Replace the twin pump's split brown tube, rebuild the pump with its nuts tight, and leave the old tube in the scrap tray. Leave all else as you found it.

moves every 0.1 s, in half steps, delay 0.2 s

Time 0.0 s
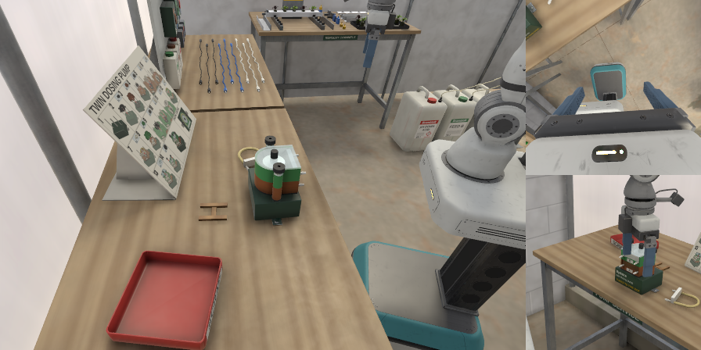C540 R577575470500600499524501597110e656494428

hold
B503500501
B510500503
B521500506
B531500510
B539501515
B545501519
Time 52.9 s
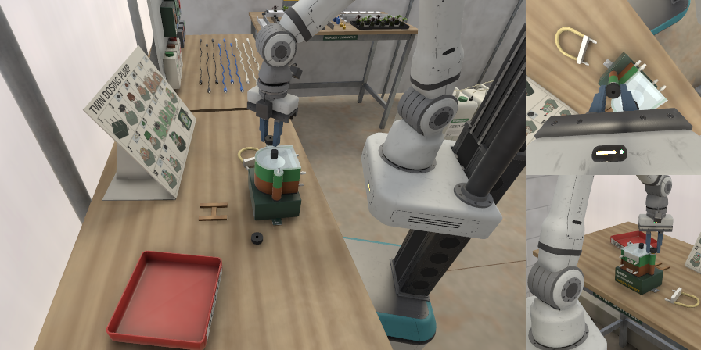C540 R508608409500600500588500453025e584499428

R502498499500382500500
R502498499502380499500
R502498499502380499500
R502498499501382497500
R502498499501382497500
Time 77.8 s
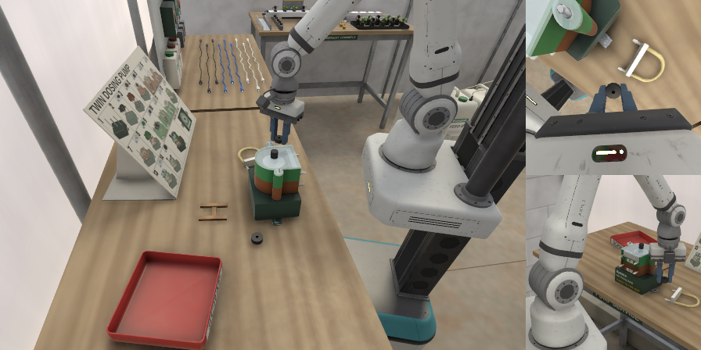C540 R516625434500600500421500561025e581499435

R504566507500584500500
R504560503500554500500
R501544502500526500500
R500526500
R500510500
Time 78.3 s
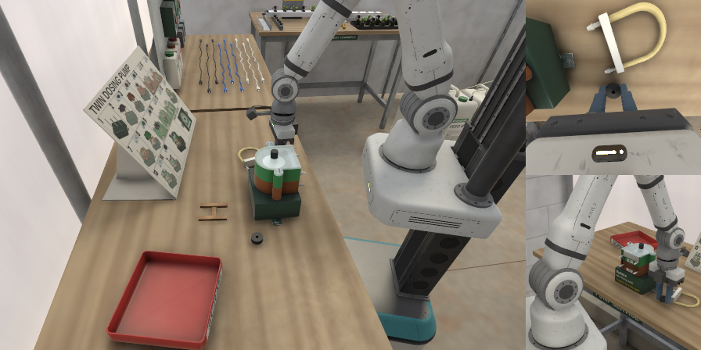C540 R517642436500600500482500598025e568505436

hold
hold
R500498500500500500540
R500498500500500500540
R500496500500500500540
R500494500500500500540
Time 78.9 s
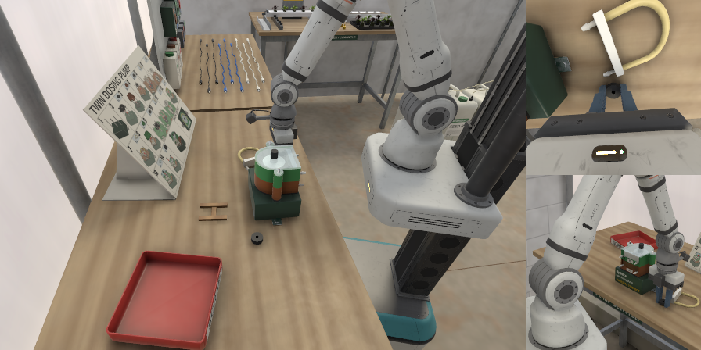C540 R517644436500600500483500599025e565507436

R500484500500500500540
R500468500500500500540
R500440500500500500540
R499414498500500500540
R501394493
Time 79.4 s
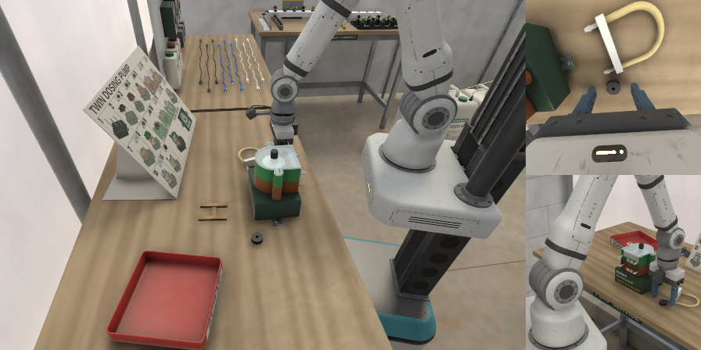C540 R517639436500600500483500599068e568505436

R501388488500500500500
R499386480
R500390473
R499394462
R500402455
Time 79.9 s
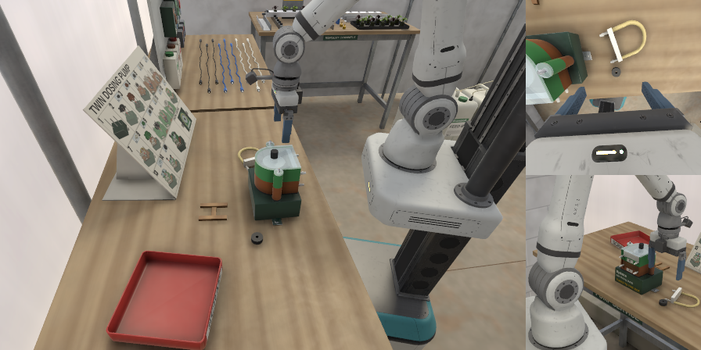C540 R517612433500600500483500599104e588497435

R499414445500500500500
R500428437
R501446428
R501462423
R501486421
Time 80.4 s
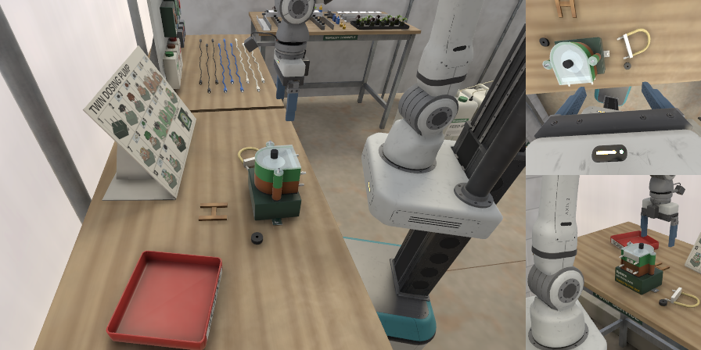C540 R517589420500600500483500599104e601495433

R501506423
R501530430
R501548441
R502566459
R503576474
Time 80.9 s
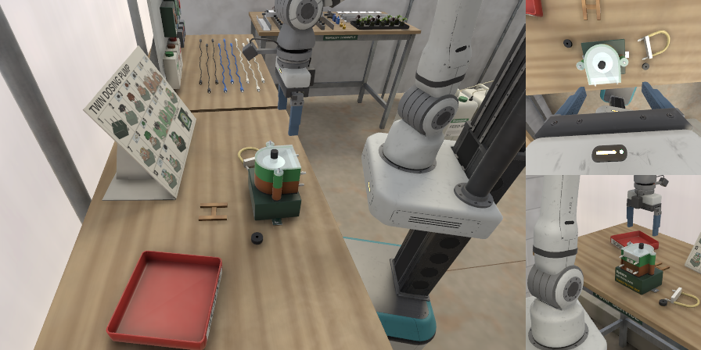C540 R517590401500600500483500599104e598495430

R503580487
R500578496
R500572500
R501562502
R500546500
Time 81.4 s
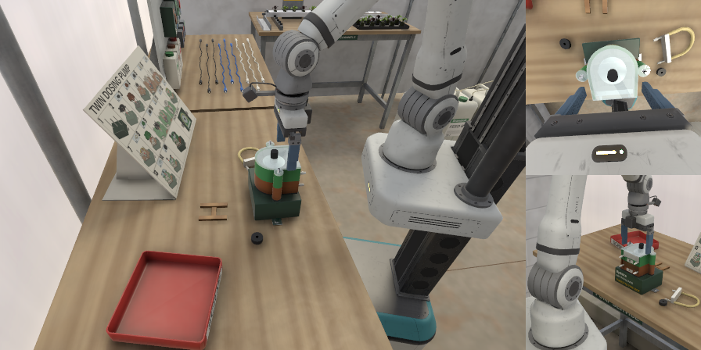C540 R517609396500600500483500599104e589498425

R500530500
R500514500
hold
hold
R500498500500500500460
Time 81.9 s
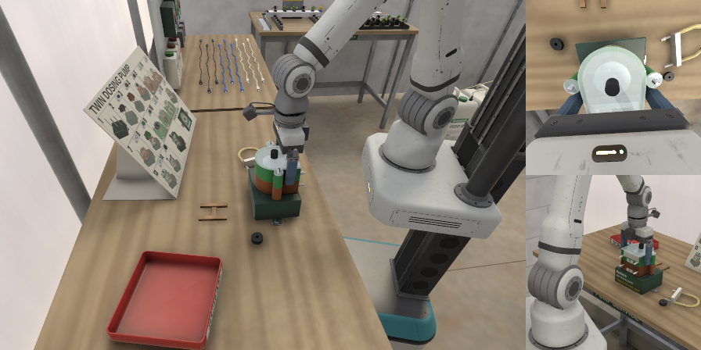C540 R517618396500600500483500599104e582500422

R500498500500500500460
R500500500500500500460
R500500500500500500460
R500500500500500500490
R500500500500500500490
R500498500500500500490
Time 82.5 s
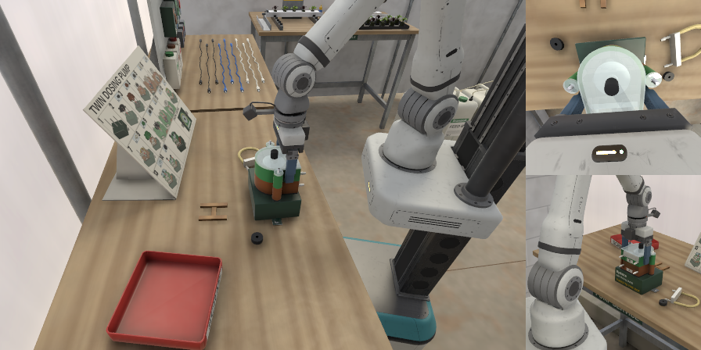C540 R517618396500600500483500599092e583500423

R500492500
R500482500
R500466500
R500454500
R500444500
R500444500
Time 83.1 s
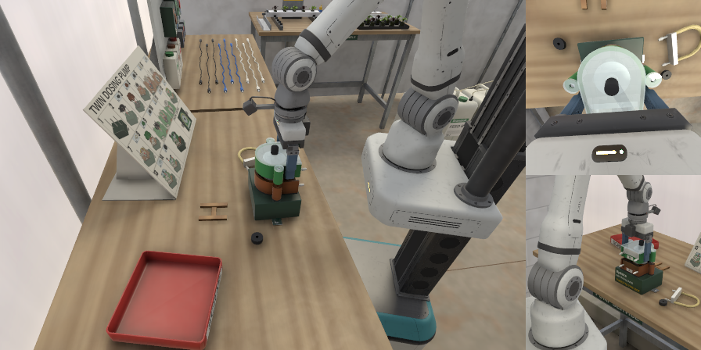C540 R517614396500600500483500599092e584499423

R500442496
R502444490
R508448471
R514456453
R519466436
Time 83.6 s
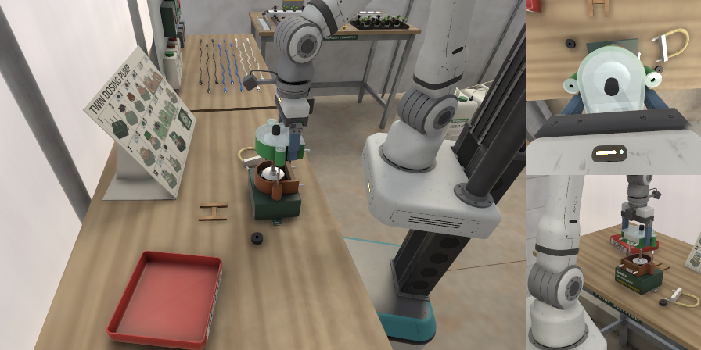C540 R518600395500600500483500599092e592497426

R522478428
R522492424
R522506424
R521520427
R522530433
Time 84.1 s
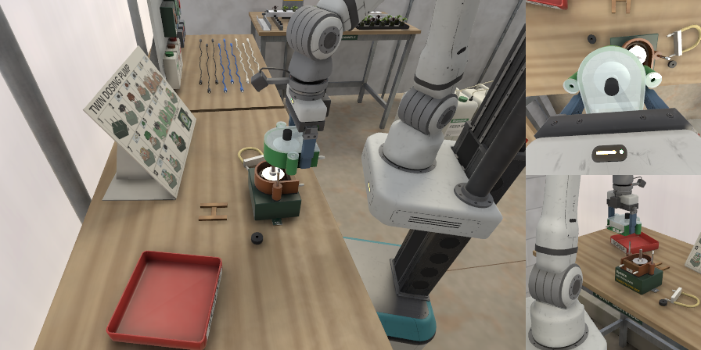C540 R522594380500600500483500599092e594497423

R518542439
R518550446
R515560454498500501500
R513566460
R511576465
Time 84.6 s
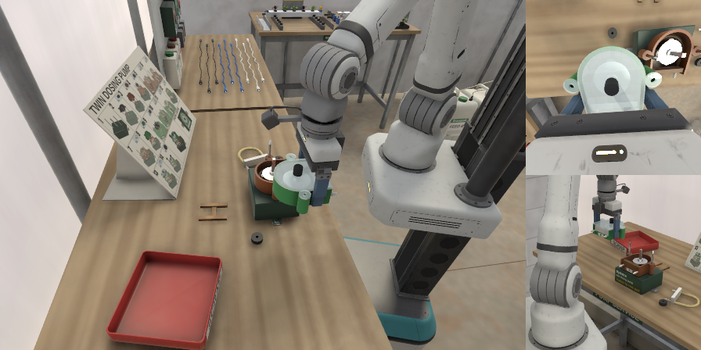C540 R528604361501600500483500599092e589499414

R510582470
R509588478
R506590486
R504588491
R504580494
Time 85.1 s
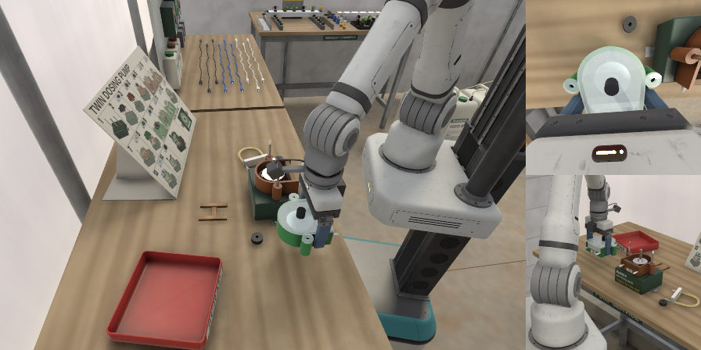C540 R530625354500600500483500599092e581505403

R503562496
R500542500
R500526500
R500514500
R500506500
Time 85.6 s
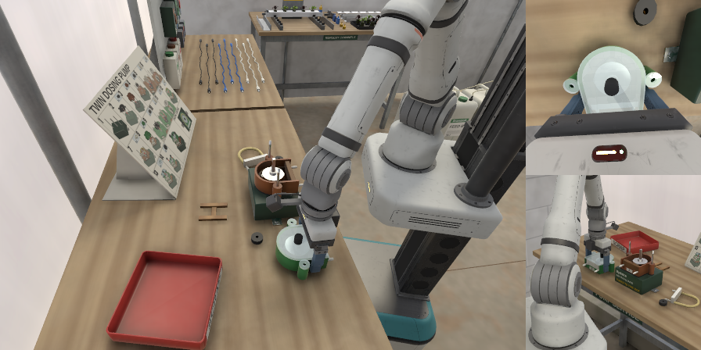C540 R530642353500600500483500599092e572512394

hold
hold
R500498500500500500500
hold
hold
hold
R500500500500500500512
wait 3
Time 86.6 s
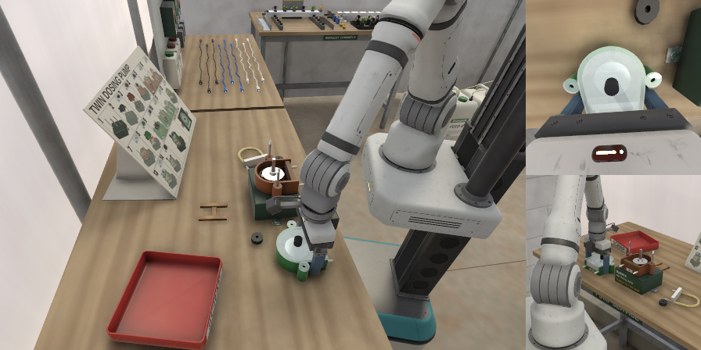C540 R530643352500600500484500599092e571513393

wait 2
R500496500
R500488500
R500474500
R500456500
R500448500
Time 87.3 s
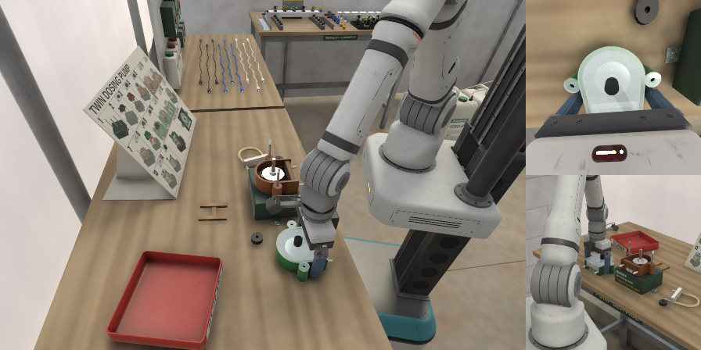C540 R530643352500600500484500599104e572513394

R500454500
R501472502
R500488500
hold
hold
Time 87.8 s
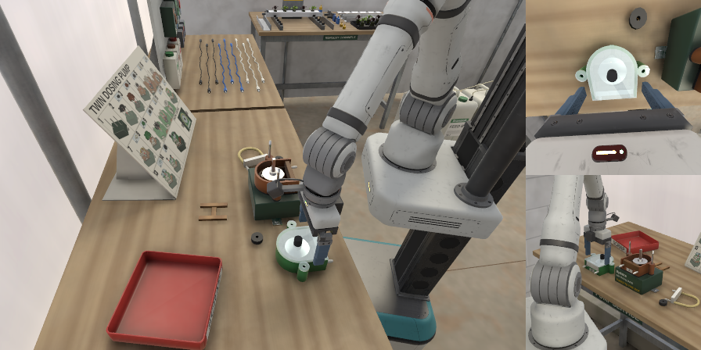C540 R530632352500600500484500599104e577508399

hold
R501486502500500500460
R499468503500496500460
R499442503498484501460
R498422505500468500460
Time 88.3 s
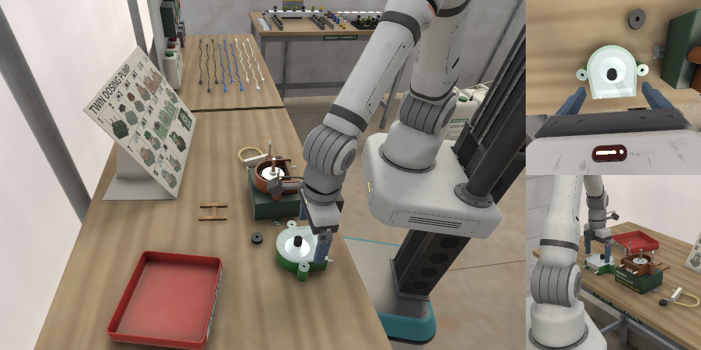C540 R530630353501600500483500599104e577508399

R495410516500444500460
R493412530500426500460
R490420547500416500460
R488430560502414499460
R484444575503412501464
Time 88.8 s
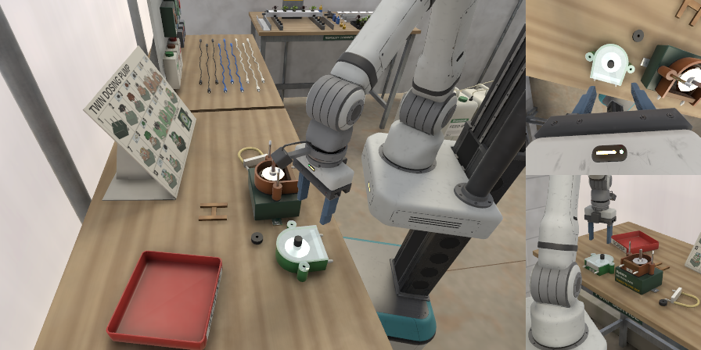C540 R530612356500600499449501586064e585502409

R482460588502408499500
R480478602502402499500
R479496605502404499500
R483514590502424499500
R487530567500450500500
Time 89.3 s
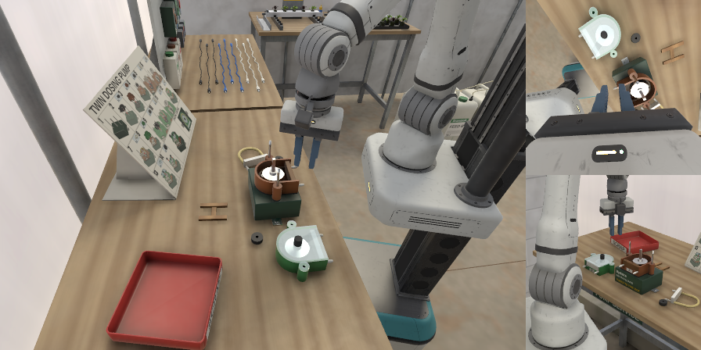C540 R525599379500600500401500515019e593497422

R491550536501474502500
R498568514
R500574500
R501570497
R502552499
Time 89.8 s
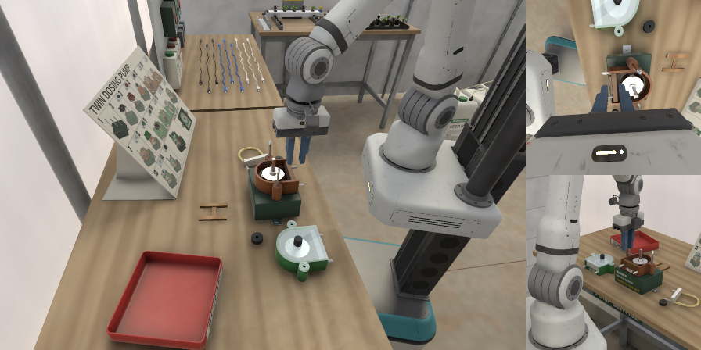C540 R523611391500600500401500483019e591497424

R503536501
R501524502
R500520500
hold
hold
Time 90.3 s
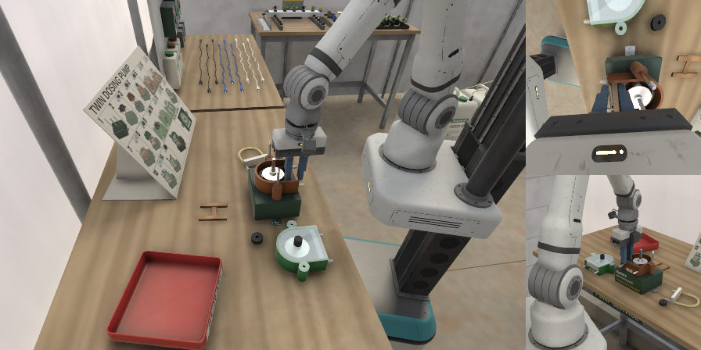C540 R523622390500600500401500483019e584500420

hold
hold
R500500500500500500481
hold
hold
hold
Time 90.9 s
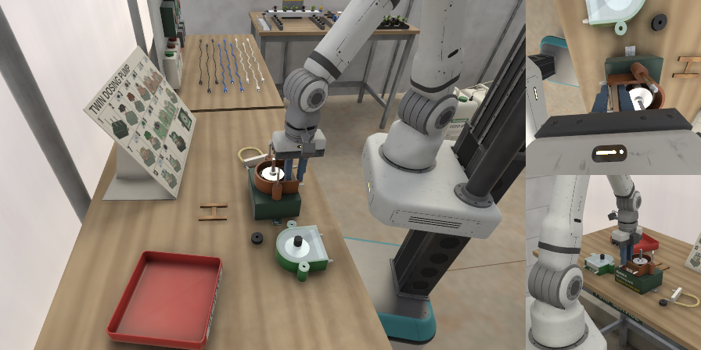C540 R523623390500600500401500483019e583500420

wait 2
R500498500
R500492500
R500480500
R500464500
R500450500
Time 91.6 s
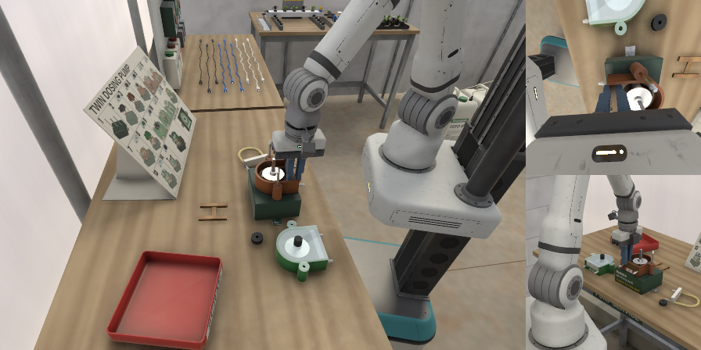C540 R523623390500600500401500483011e583500420

R498434501
R498422501
R497418499
R498426496
R490444485
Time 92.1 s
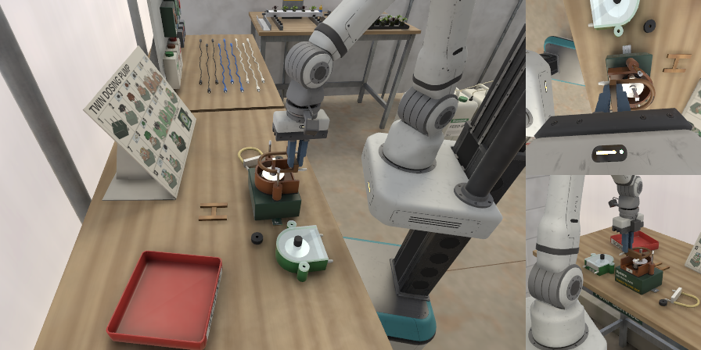C540 R523609390499600500401499483011e591497424

R478462471
R463482449
R450498431
R441512418
R437520411
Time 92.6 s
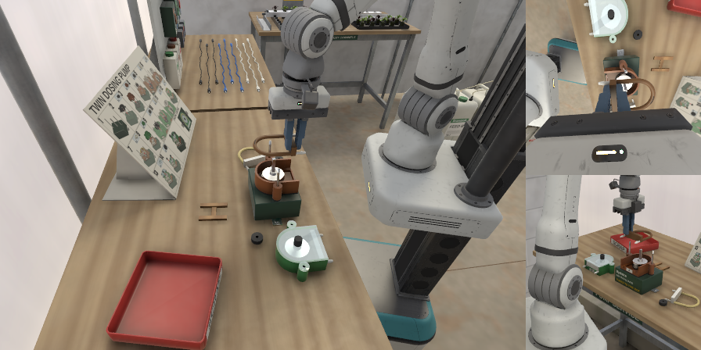C540 R519595385500600500401500483011e592497424

R436528409
R436532409
R437536411
R436538414
R436542414
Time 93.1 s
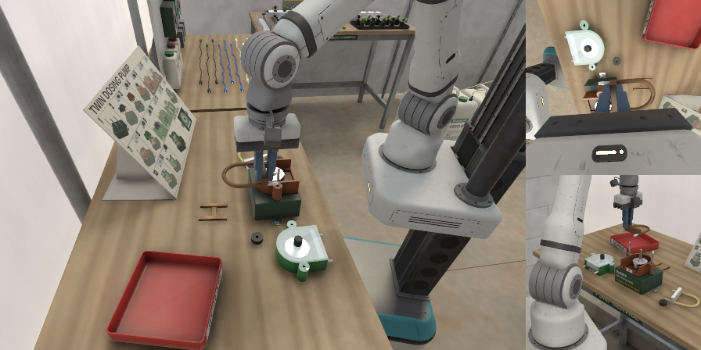C540 R503601363500600500401500483011e574506409

R438544413
R439546414
R440548416
R441552418
R441556420
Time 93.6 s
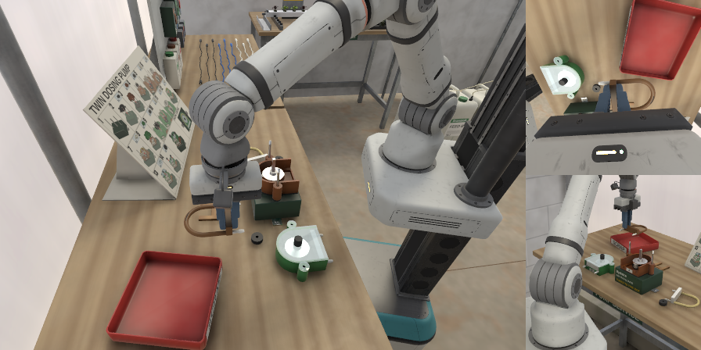C540 R487611340500600500401500483011e557523393

R447558426
R455558438
R470548459
R485534479
R494516492
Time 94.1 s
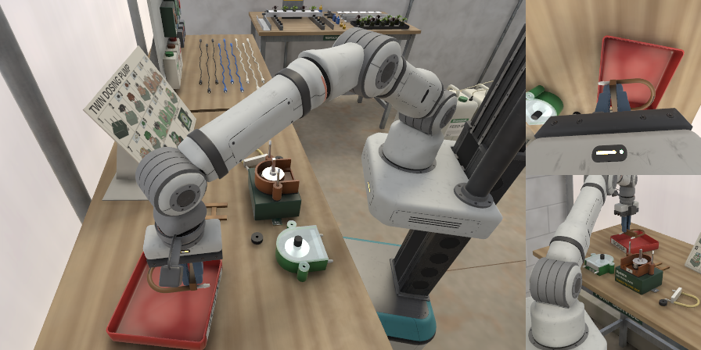C540 R473625321500600500401500483011e543550378

hold
hold
hold
R499512503
R498528501
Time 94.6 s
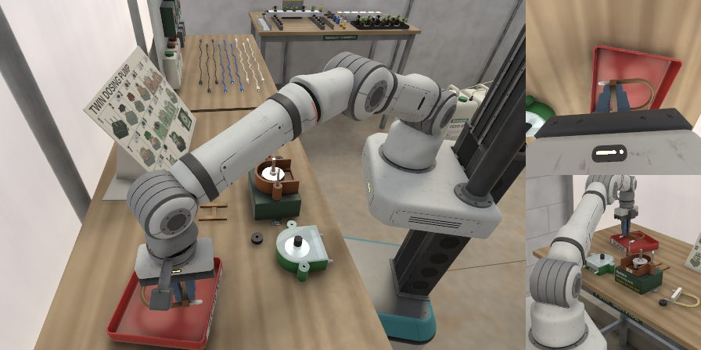C540 R471630318500600500401500483011e541556376

R498542501
R498546501
R500536500
R500524500
R500510500
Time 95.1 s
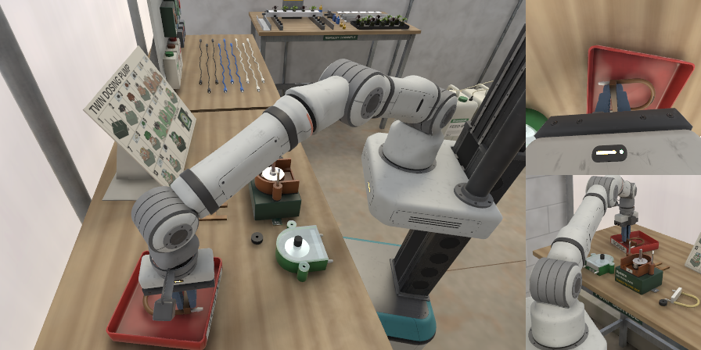C540 R470638318500600500401500483011e540559375

hold
hold
R500500500
hold
hold
hold
R500500500500500500515
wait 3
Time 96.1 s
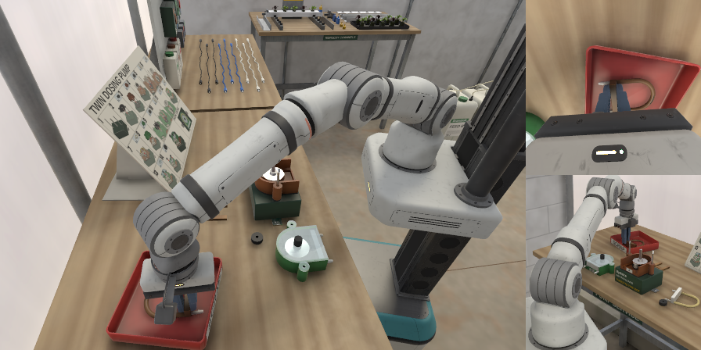C540 R470640318500600500401500483011e540560375

hold
hold
R500494500
R500484500
R501470502500502500500
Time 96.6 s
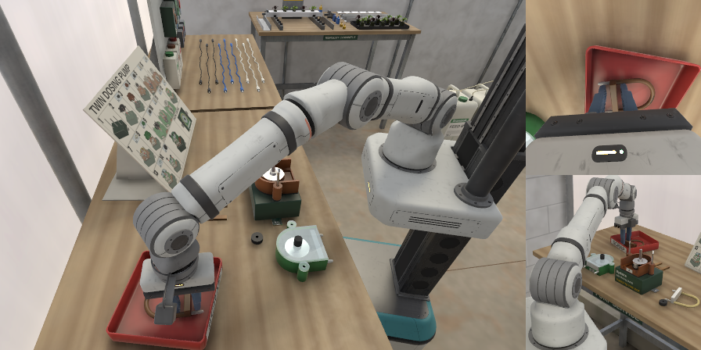C540 R470640318500600500401500483026e540560375

R503454505
R504448516500502500500
R507450537500506500500
R513458561500514500500
R519464587500526500500
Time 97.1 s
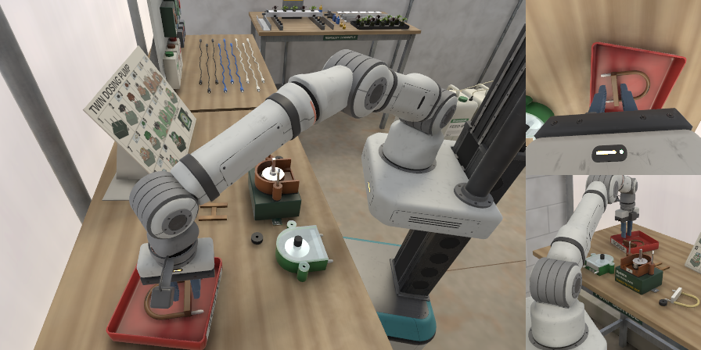C540 R471631320500600500401500484026e541555377

R523470603500534500500
R523478612500538500500
R523484616500540500500
R523488616502540499500
R525490615502540499500
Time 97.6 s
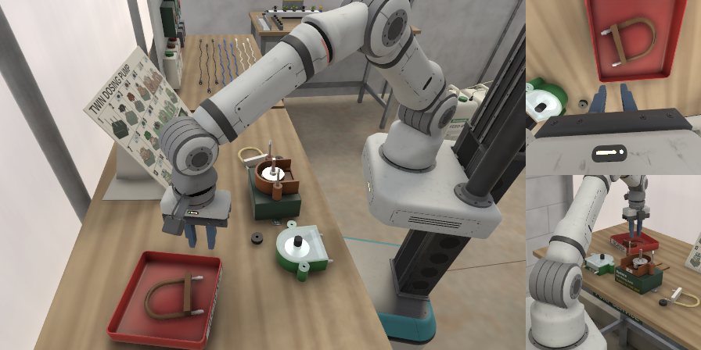C540 R475623341500600500400500507026e547533390

R525494615500540500500
R526496617500542500500
R526498617500542500500
R525500615502540499500
R525502615502540499500
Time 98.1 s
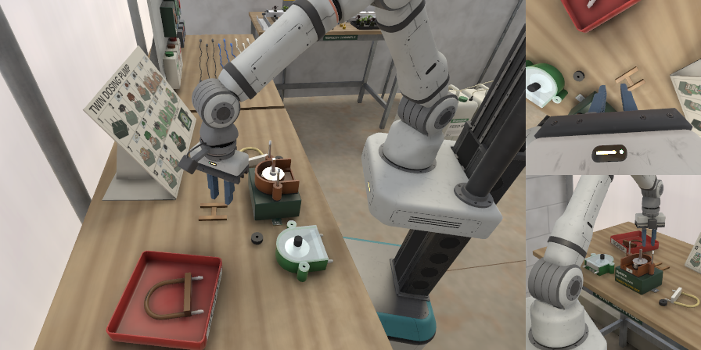C540 R482622374499600499411500546026e554518407

R523504616502540499500
R523508616500540500500
R525512615500540500500
R525514615500542500500
R525518611502538499500
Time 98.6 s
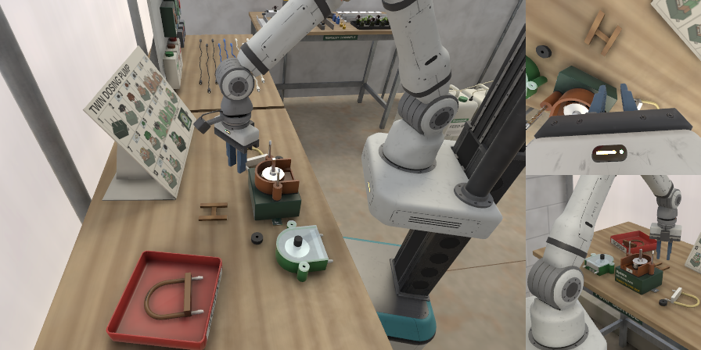C540 R488623404500600500433500574026e560510421

R523524603502530499500
R518526585502520499500
R510526555500510500500
R506522529
R503512510
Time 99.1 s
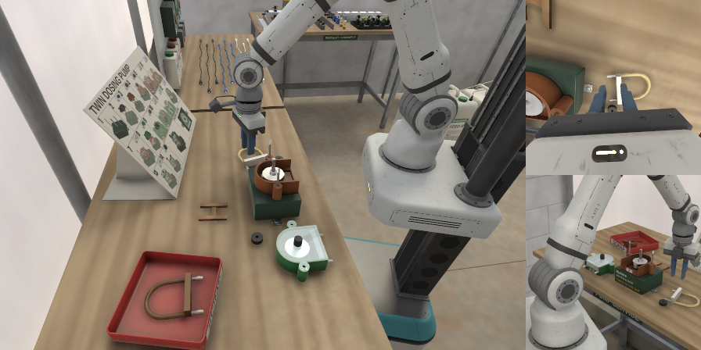C540 R494629429500600500455500589026e562508432

hold
hold
hold
R499512498
R497524499500502500500
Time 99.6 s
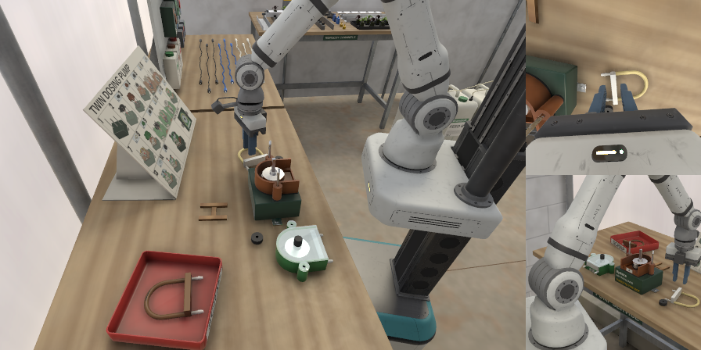C540 R494631431500600500455500590026e561509433

R496540497
R496546497
R499540498
R500526500
R500512500
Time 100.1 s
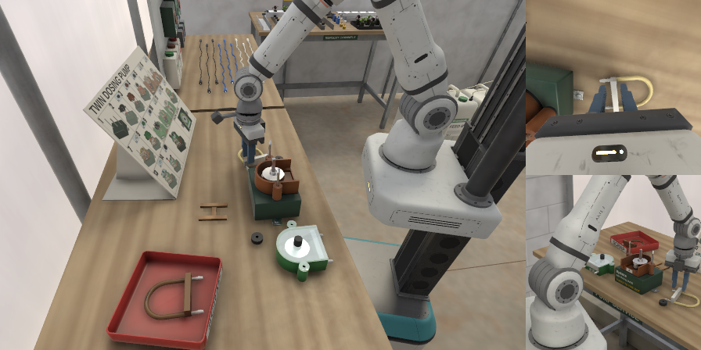C540 R493639431500600500456500590026e556512433

hold
hold
hold
R500498500500500500474
hold
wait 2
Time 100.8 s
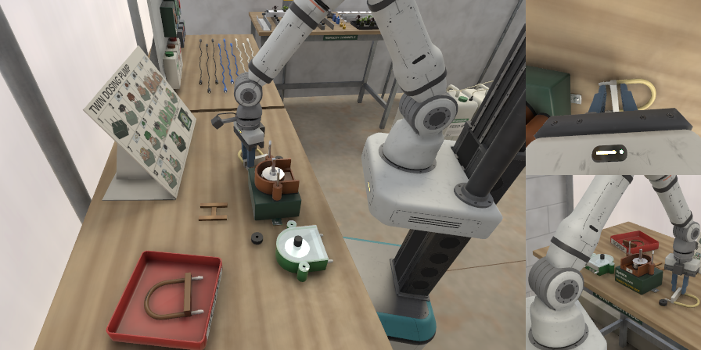C540 R493642431500600500456500590026e554513433

hold
hold
R501498502
R501488502
R500470500500498500500
R501442497500488500500
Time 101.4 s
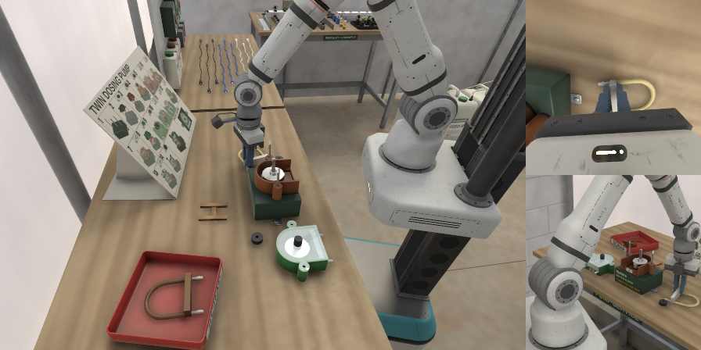C540 R493642431500600500456500590011e554513433

R503416496500476500500
R507398492500462500500
R512394485502452499500
R515398477502448499500
R519406470500450500500
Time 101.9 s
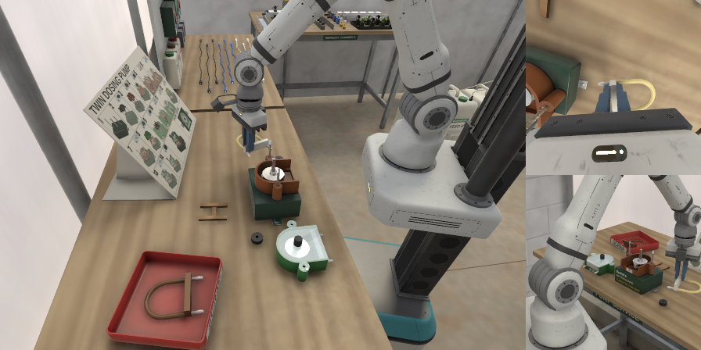C540 R494625430500600500443500582011e564507433

R527416464499452498500
R534424456499454498500
R538436447500454500500
R543448438500454500500
R550462430500452500500
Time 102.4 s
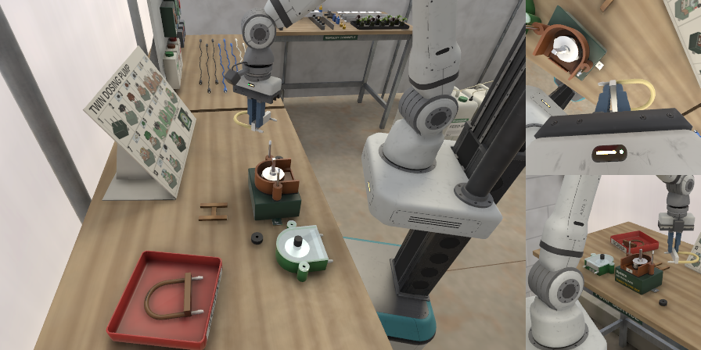C540 R500602422500600500413500549011e581500431

R555476423501450497500
R561494417499448498500
R562510415499448498500
R557526422500458500500
R546538436500470500500
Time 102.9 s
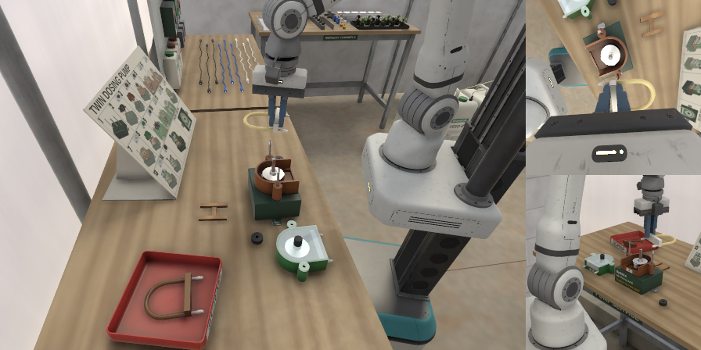C540 R513594404500600500400500508011e593496429

R528550461
R512556483497494499500
R503562496
R500558500
R501546502
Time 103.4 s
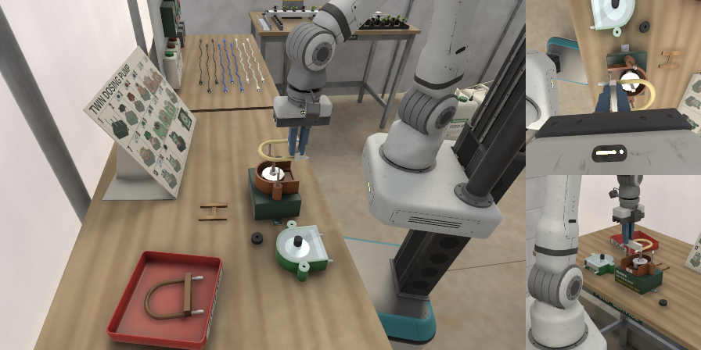C540 R523604390500600500401500485011e593497425

R500530500
R500514500
R500504500
hold
hold
